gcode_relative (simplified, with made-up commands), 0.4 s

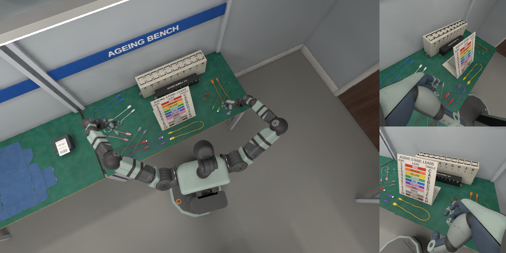R 441 -275 1091, -40 55 -73, 91 15 -39, 25, tips 13 12 91, 13 64 92, 5 37 62, -8 34 56. L 447 421 1177, -55 -59 -60, -81 19 56, 61, tips 13 11 103, 13 -89 104, 5 -37 62, -8 -34 56. Base. Camera -40 123 2523, 28 -9 -95, -24 -97 2

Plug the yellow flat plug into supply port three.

T1 G91 G1 X-3.3 Y88.8 Z-53.3 A-2.4 B-6.4 C0.0 S14.4
T1 M100 (thumb) -1.1 0.7 0.4
T1 M100 (index) 0.2 -2.9 0.2
T2 G91 G1 X0.0 Y0.3 Z-0.1 A0.0 B0.0 C0.0 S60.5
